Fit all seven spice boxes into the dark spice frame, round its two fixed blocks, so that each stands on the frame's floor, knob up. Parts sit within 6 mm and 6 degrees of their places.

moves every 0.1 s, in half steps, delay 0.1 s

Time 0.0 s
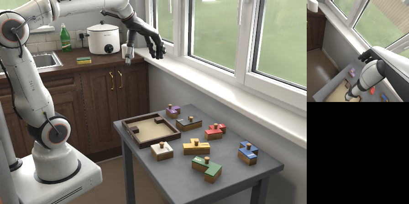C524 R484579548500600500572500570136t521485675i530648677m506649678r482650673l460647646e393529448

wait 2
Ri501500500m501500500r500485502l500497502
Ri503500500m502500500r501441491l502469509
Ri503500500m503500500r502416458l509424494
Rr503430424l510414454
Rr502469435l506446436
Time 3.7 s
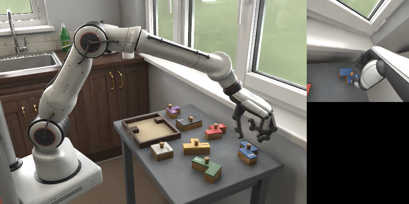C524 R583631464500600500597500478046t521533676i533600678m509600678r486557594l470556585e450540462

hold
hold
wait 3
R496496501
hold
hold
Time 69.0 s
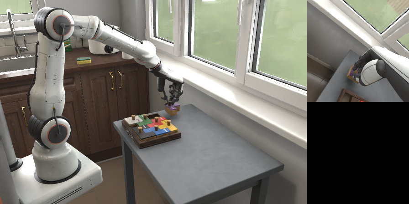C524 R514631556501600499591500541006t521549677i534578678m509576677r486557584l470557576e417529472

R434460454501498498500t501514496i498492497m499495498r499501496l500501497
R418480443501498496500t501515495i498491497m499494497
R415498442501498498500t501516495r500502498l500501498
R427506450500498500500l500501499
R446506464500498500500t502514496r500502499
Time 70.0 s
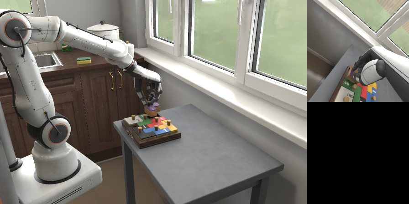C524 R490627540504600500590496543005t521550676i534578679m508576677r486560580l469559572e395529449

hold
Rm500497499
hold
hold
R501500498502502499500
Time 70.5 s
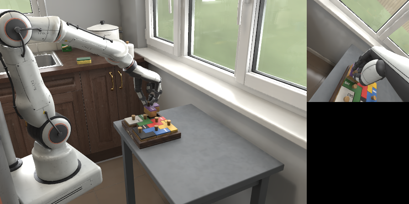C524 R490627540504600500590496543006t520550676i535578678m508576678r485561579l469559572e395529449

R501502496503504497500
R501504496501506496500
R501504498501506498500
R501506498
R501508498
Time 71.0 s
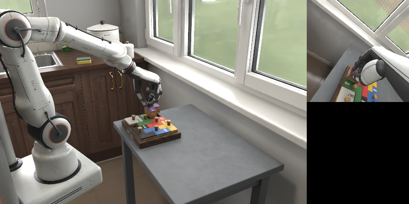C524 R490628539506600501592494539006t520550676i535578678m508576678r485561579l469559572e395529449

R499510498
R499510498
R499510498500502500500
R499510496
R497510495t502510498i497491497
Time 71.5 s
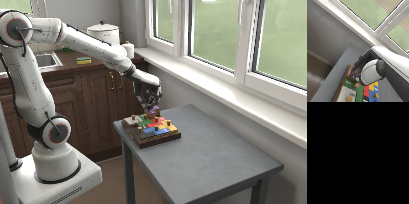C524 R490631539506600501592494538006t520550676i535578678m508576678r485561579l469559572e395529449

R499510498
R500510500
R500510500
R501508498
R501508498
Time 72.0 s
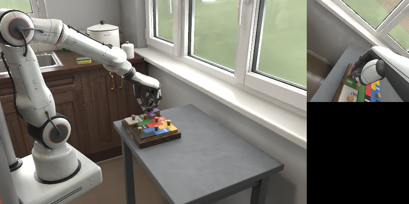C524 R490634539506600501592494538006t520550677i534578679m508576678r485561579l469559572e396528450

R501510498
R501510498
R501508498
R500508500
hold
